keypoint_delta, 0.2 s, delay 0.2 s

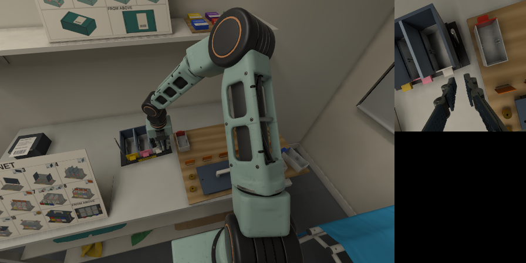R -159 634 496, -5 99 15, 97 2 24, 20. Base. Head -12 47. Camera 740, 0 73 68, 100 0 0

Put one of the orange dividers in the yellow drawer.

R615497521503501505505503478 B500500500
